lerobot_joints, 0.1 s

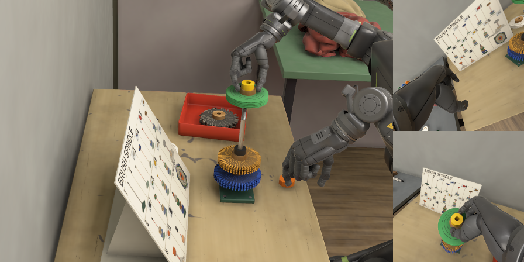R joints 120 24 -78 106 -103 75 -83, 488 67 307, -1 50 -87, 100 0 -1, 21, tips 16 21 124, 15 70 125, 6 45 63, -10 43 56, -22 42 51. L joints 68 88 -23 127 87 -90 38, 395 366 241, 0 0 -100, -100 0 0, 36, tips 15 -12 124, 15 -81 125, 6 -44 74, -10 -40 66, -22 -39 59. Torso joints 175. Base. Camera 724 1479 1027, -7 -85 -51, -100 5 6
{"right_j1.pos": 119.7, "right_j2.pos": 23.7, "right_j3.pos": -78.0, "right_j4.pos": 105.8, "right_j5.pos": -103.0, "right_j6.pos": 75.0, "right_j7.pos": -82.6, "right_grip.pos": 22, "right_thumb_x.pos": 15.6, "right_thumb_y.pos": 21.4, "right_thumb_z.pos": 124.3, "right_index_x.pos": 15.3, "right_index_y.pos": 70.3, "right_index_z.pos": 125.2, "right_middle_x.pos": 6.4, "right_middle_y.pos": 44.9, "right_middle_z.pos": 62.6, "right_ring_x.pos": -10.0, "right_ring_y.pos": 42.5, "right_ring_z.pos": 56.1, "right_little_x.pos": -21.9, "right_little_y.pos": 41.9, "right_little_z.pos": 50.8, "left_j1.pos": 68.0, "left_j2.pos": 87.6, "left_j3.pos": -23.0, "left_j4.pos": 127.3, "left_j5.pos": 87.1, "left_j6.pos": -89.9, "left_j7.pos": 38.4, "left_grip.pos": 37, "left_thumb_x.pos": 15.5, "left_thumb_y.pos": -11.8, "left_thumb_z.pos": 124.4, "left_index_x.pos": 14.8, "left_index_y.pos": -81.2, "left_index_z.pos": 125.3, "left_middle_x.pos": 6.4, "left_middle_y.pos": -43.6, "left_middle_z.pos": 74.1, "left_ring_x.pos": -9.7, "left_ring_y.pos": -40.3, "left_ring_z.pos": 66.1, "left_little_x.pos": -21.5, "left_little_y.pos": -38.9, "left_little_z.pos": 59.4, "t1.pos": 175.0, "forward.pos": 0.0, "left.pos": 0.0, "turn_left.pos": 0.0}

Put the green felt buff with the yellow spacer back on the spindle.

{"right_j1.pos": 119.0, "right_j2.pos": 23.4, "right_j3.pos": -79.4, "right_j4.pos": 106.2, "right_j5.pos": -104.7, "right_j6.pos": 73.6, "right_j7.pos": -81.4, "right_grip.pos": 6, "right_thumb_x.pos": 16.7, "right_thumb_y.pos": 37.7, "right_thumb_z.pos": 120.9, "right_index_x.pos": 17.2, "right_index_y.pos": 54.9, "right_index_z.pos": 122.0, "right_middle_x.pos": 6.4, "right_middle_y.pos": 44.7, "right_middle_z.pos": 62.4, "right_ring_x.pos": -10.5, "right_ring_y.pos": 42.1, "right_ring_z.pos": 55.7, "right_little_x.pos": -21.5, "right_little_y.pos": 41.9, "right_little_z.pos": 50.6, "left_j1.pos": 68.0, "left_j2.pos": 87.6, "left_j3.pos": -22.9, "left_j4.pos": 127.3, "left_j5.pos": 87.1, "left_j6.pos": -89.8, "left_j7.pos": 38.4, "left_grip.pos": 37, "left_thumb_x.pos": 15.5, "left_thumb_y.pos": -11.8, "left_thumb_z.pos": 124.4, "left_index_x.pos": 14.9, "left_index_y.pos": -80.7, "left_index_z.pos": 125.3, "left_middle_x.pos": 6.4, "left_middle_y.pos": -43.6, "left_middle_z.pos": 74.2, "left_ring_x.pos": -9.8, "left_ring_y.pos": -40.2, "left_ring_z.pos": 65.5, "left_little_x.pos": -21.6, "left_little_y.pos": -39.5, "left_little_z.pos": 59.1, "t1.pos": 175.1, "forward.pos": -0.1, "left.pos": 0.0, "turn_left.pos": 0.0}
